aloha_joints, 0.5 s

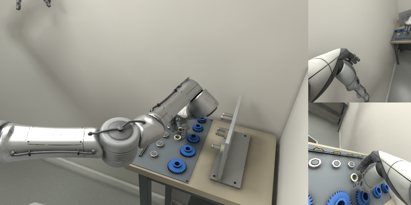R joints 73 42 -60 55 114 -77 -71, 759 -223 41, 0 0 -100, -3 100 0, 38, tips 14 24 134, 25 78 136, 7 78 135, -11 43 71. L joints 34 99 29 127 110 -105 51, 396 405 450, 0 0 -100, -100 0 0, 104, tips 9 10 133, 25 -112 135, 6 -113 135, -11 -113 131. Torso joints 679. Base. Camera 280 -862 758, 40 71 -58, 87 -49 0
[0.590, 1.735, 0.505, 2.224, 1.922, -1.839, 0.898, 1.00, 0.009, 0.010, 0.133, 0.025, -0.112, 0.135, 0.006, -0.113, 0.135, -0.011, -0.113, 0.131, 1.270, 0.738, -1.042, 0.951, 1.995, -1.349, -1.233, 0.36, 0.014, 0.024, 0.134, 0.025, 0.078, 0.136, 0.007, 0.078, 0.135, -0.011, 0.043, 0.071, 0.679, 0.000, 0.000, 0.000]

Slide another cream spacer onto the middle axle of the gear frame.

[0.590, 1.736, 0.503, 2.223, 1.922, -1.838, 0.897, 1.00, 0.009, 0.010, 0.133, 0.025, -0.112, 0.135, 0.006, -0.113, 0.135, -0.011, -0.113, 0.131, 1.256, 0.717, -1.077, 0.923, 2.002, -1.317, -1.256, 0.09, 0.015, 0.034, 0.134, 0.025, 0.068, 0.136, 0.007, 0.067, 0.135, -0.011, 0.043, 0.071, 0.679, 0.000, 0.000, 0.000]
